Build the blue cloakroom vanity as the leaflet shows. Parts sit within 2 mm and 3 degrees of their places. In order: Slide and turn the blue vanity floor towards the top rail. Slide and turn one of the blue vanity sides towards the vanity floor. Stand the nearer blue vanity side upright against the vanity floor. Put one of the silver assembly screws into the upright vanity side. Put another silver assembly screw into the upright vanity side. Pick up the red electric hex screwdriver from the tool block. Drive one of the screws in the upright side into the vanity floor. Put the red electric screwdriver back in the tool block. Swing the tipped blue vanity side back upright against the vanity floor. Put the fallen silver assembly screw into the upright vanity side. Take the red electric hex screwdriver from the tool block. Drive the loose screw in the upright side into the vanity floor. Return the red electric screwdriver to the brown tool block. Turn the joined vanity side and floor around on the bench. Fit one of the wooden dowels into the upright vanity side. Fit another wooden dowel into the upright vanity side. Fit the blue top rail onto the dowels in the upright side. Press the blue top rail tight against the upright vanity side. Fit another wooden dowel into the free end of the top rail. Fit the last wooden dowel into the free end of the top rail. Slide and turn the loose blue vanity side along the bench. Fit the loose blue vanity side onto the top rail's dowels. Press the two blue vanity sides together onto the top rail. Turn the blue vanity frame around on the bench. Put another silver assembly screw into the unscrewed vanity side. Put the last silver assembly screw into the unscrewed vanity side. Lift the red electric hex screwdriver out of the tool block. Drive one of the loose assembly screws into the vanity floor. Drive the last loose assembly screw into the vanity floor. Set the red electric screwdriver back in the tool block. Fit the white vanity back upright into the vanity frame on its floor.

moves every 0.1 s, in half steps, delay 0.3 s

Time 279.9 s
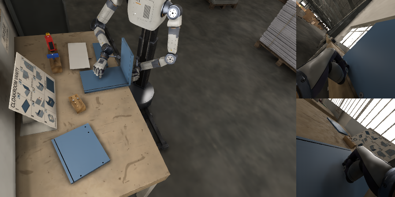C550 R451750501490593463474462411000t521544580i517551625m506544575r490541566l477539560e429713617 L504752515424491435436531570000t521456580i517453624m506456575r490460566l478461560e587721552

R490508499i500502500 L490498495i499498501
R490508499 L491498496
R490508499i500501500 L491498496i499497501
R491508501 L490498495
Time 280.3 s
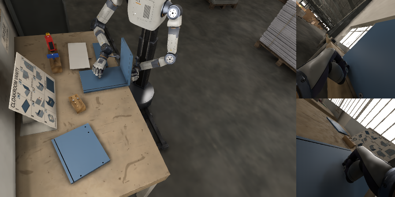C550 R450750501490593464474462411000t521544580i517551625m506544575r490541566l477539560e428713617 L502752515424491435436531570000t521456580i517454624m506456575r490460566l478461560e587721552

R491508501 L490498495
R492508498 L490498495
R492508498 L491498496
Ri499502500 L491498496i500501500
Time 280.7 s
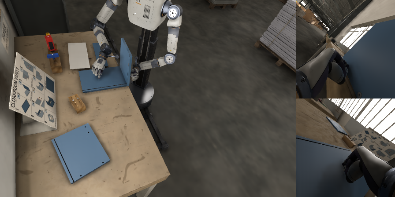C550 R448750501489593464474462411000t521544580i517551625m506544575r490541566l477539560e428712617 L501752514424491435436531570000t521456580i517451625m506456575r490460566l478461560e586721551

Li500502499
R496510500 L493498497
Li500502499
Li500501500
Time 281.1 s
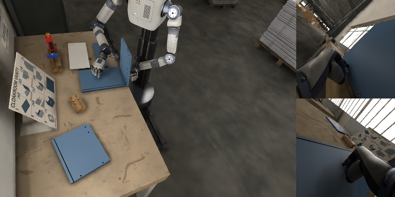C550 R448750500489593464474462411000t521544580i517549625m506544575r490541566l477539560e427712617 L501752514424491435436531570000t521456580i517449625m506456575r490460566l478461560e585721551

Ri499504500 Li500502500
hold
Li501504499
Li501505499
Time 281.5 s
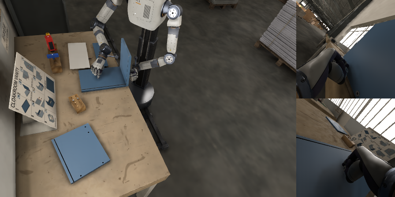C550 R447750500489592463474462411000t521544580i517550625m506544575r490541566l477539560e427712617 L500751514424491435436531570000t521456580i517448626m506456575r490460566l478461560e585721551

Ri499504500 Li501505498
Li501506498
Li500504499
hold
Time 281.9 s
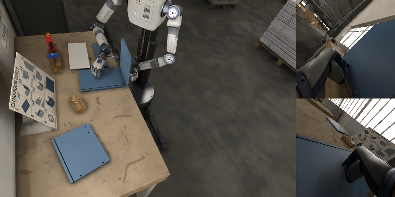C550 R447750500489592463474462411000t521544580i517550625m506544575r490541566l477539560e427712617 L500751514424491435436531570000t521456580i517451625m506456575r490460566l478461560e585721551

Li501504498
hold
hold
L496500498i500502499
R496508498 Li500503499
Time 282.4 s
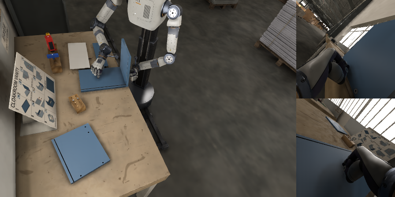C550 R447750500489592463474462411000t521544580i517551625m506544575r490541566l477539560e427712617 L500751514424491435436531570000t521456580i518455624m506456575r490460566l478461560e585721551

R495508496 L493500497i500502499
R494508494 L491502496i500501500
R493510493
R495510492 L491500496i500499500
R495510492 L488500496
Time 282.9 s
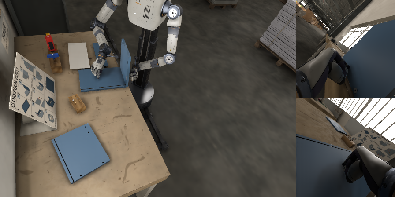C550 R447750500489593464474462411000t521544580i517550625m506544575r490541566l477539560e427712617 L500751514424491435436531570000t521457580i518455623m506456575r490460566l478461560e585721551

R494510490i499506501 L488500496i500499500
R495510489i499507501 L488500496i500501500
R495510489 L488500496
R496510490i498508501 L487500494i500499500
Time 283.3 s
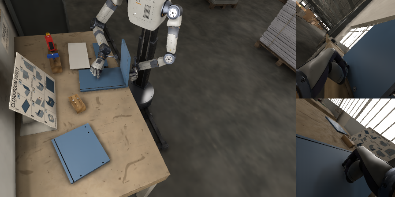C550 R447750499489593464474462411000t521544580i517548624m506544575r490541566l477539560e427712616 L500751514424491435436531570000t521456580i517453624m506456575r490460566l478461560e584721551

R498510489
R500510488e500496488 L491502496
R499510487
R499510487i499506501 L493502497
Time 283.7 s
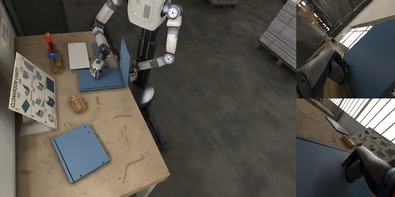C550 R446750498489593464474462411000t521544580i517550625m506544575r490541566l477539560e428712615 L498751513424491435436531570000t521456580i517452624m506456575r490460566l478461560e583722551

R498510489 L493502497
R500510488 L493502497
R498510489 L493500497i499499500
R499510491 L493500497
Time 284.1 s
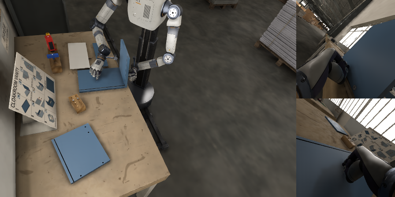C550 R446750496489593464474462411000t521544580i517550625m506544575r490541566l477539560e427711613 L498752513424490435436531570000t521456580i517453624m506456575r490460566l478461560e583721551

R498510494
hold
R500510496i499506501 Li499498500
L497502499
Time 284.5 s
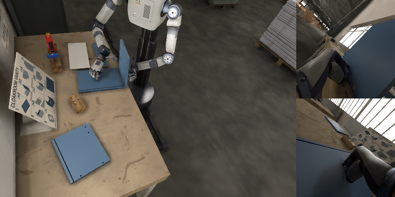C550 R446750494489593464474462411000t521544580i517551625m506544575r490541566l477539560e428711612 L497751513424491435436531570000t521456580i517453624m506456575r490460566l478461560e582721551

hold
hold
Ri499504500 Li499497500
Ri499503500
Li499496501
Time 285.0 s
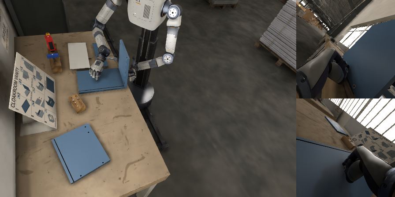C550 R446750494489593464474462411000t521544580i516552626m506544575r490541566l477539560e428711611 L497752513424491435436531570000t521456580i517453624m506456575r490460566l478461560e582722551

Ri500502500 Li499495501
Ri500501500
Li499494501
Ri500500499
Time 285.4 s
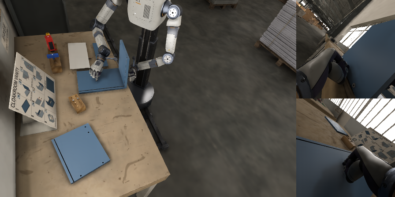C550 R446750494489592463474462411000t521544580i516553626m506544575r490541566l477539560e428711611 L497752513424491435436531570000t521456580i517453624m506456575r490460566l478461560e582722551

Li499494501
hold
Ri500500499
hold
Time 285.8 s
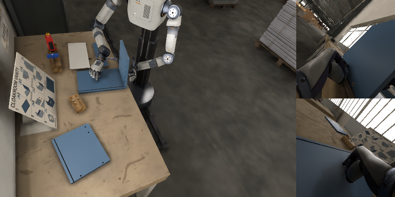C550 R446750494489592463474462411000t521544580i516552626m506544575r490541566l477539560e428711611 L497752513424491435436531570000t521456580i517451625m506456575r490460566l478461560e582722551

hold
Ri500500499
hold
hold
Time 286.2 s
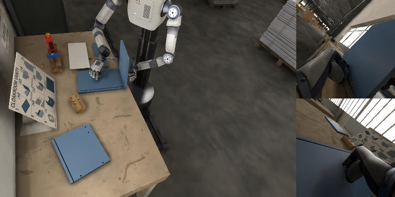C550 R446750494489592463474462411000t521544580i517551625m506544575r490541566l477539560e428711611 L497752513424491435436531570000t521456580i517449625m506456575r490460566l478461560e582722551

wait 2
R499502503 L496500498
R498494501 L493500497i499497500
R486486497 L491500496
R469478492
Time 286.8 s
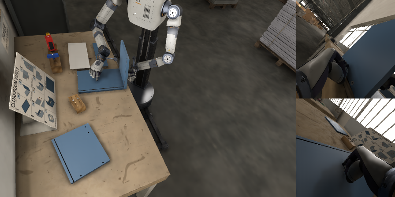C550 R446750494489593464474462411000t521544580i517550625m506544575r490541566l477539560e428711611 L497752513424491435436531570000t521456580i517449625m506456575r490460566l478461560e582722551

R442482487i500501500 L503500501
R422490481 L515500505
R408496478i500501500 L535496504i499498500
R410496477i500501500 L553492495i500501500
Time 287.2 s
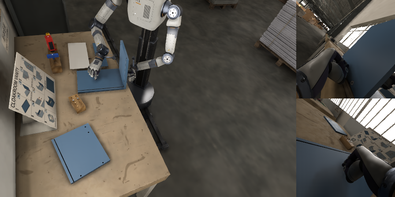C550 R440747493489593464474463411000t521544580i517547624m506544575r490541566l477539560e424708611 L496752512424491435436531570000t521456580i517449625m506456575r490460566l478461560e582722551

R422502481i500501500e468470487 L575482476i500501500
R440508484i500501500 L587474459i500501500e582468465
R466518491i500501500 L595468449e586458460
R488522496 L595464444500498500500
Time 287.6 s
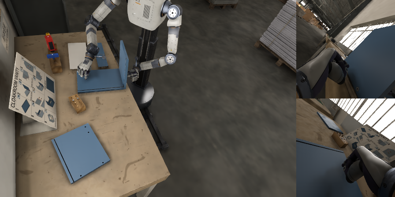C550 R423746488490593464474463411000t521544580i518545624m506544575r490541566l477539560e417702609 L506750511424491435436531571000t521456580i517451625m506456575r490460566l478461560e591720549

R500522500i500501500 L592462444500494500500
R502514499 L588458442498488501500
R502510499 L582454439498480501500
R502510496 L575452436500474500500
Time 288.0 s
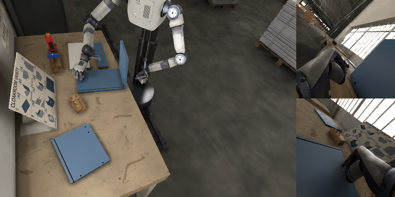C550 R418750487490593464474463411000t521543580i518545623m506544575r490541566l477539560e417701608 L525743500425491434435531570000t521456580i517452624m506456575r490460566l478461560e609710542

R502510492i499502501 L571448433500468500500e534468483
R504508488 L567448434500464500500e524472482
R506510487i499504501 L553456445500470500500
R506510484i499505502 L538468459500476500500
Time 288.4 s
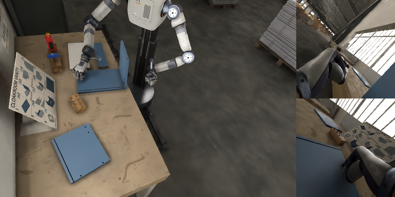C550 R419750486490593464474462411000t521543581i518544623m506544575r490541566l477539560e418702607 L541733487437491423425531558000t521456580i517452624m506456575r490460566l478461560e618703539

R508510486 L519484478
R508508486i499505502
R506508487i499505502 L501500497
R506510487i499505501
